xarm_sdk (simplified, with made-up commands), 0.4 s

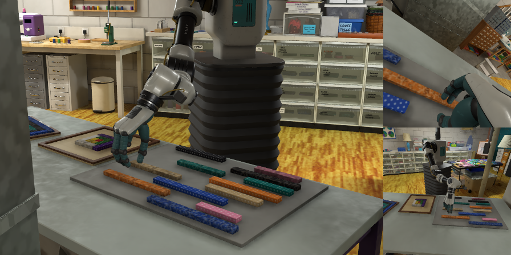R 582 -471 896, 1 -2 -100, 45 -89 2, 26, tips 15 26 124, 24 67 125, 6 67 125, -10 40 66, -22 39 60. Base. Camera 1767 -596 1316, -94 22 -27, 23 97 0
arm.set_servo_cartesian([582.4, -471.2, 896.2, 178.7, -0.2, 26.5])
arm.set_gripper_position(231)
arm.move_thumb(15.1, 26.2, 124.2)
arm.move_index(23.9, 67.1, 125.2)
arm.move_middle(6.1, 67.4, 125.3)
arm.move_ring(-10.2, 40.0, 66.0)
arm.move_little(-21.5, 38.7, 59.7)
base.move(0.0, 0.0, 0.0)

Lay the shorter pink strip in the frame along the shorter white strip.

arm.set_servo_cartesian([583.8, -471.2, 895.2, 178.7, 0.0, 26.5])
arm.move_thumb(14.4, 25.7, 124.2)
arm.move_index(24.0, 66.5, 125.1)
arm.move_middle(6.1, 66.7, 125.2)
arm.move_ring(-10.2, 39.9, 66.0)
arm.move_little(-21.3, 38.7, 59.8)
base.move(81.1, 13.1, 4.5)
